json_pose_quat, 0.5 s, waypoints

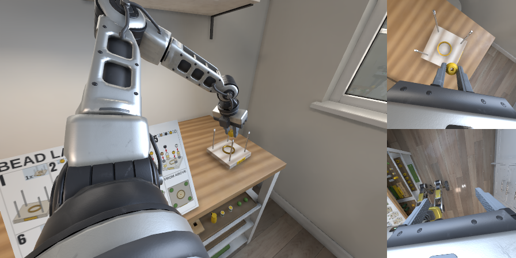R 305 -351 446, 0 0 -100, 0 -100 0, 110. L 445 434 174, 38 14 -91, 36 -93 1, 26. Base. Head 62 30. Camera 83 80 465, 41 77 -50, 88 -47 0
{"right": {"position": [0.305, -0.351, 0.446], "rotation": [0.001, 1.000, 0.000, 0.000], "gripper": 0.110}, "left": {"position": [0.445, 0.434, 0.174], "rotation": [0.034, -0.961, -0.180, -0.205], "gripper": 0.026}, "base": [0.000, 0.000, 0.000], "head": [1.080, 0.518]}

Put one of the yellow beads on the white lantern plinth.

{"right": {"position": [0.305, -0.352, 0.446]}, "left": {"position": [0.448, 0.425, 0.171], "rotation": [0.035, -0.962, -0.180, -0.205], "gripper": 0.012}, "base": [0.001, 0.000, 0.000], "head": [1.078, 0.519]}
